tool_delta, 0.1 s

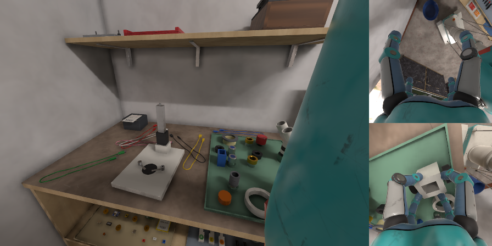R 357 332 256, 1 100 0, -98 1 -22, 46, tips 0 -29 122, 33 0 123, 0 30 123, -33 0 122. L -420 -143 -153, 3 100 -3, 36 2 93, 126, tips 0 73 123, 73 0 123, 0 -73 123, -73 0 123. Base. Head -53 24. Camera 403, 0 41 91, 100 0 0

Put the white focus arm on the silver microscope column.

R488494465500500494485t500526487i463500480m500464479r537500481 L500500500 B500500500
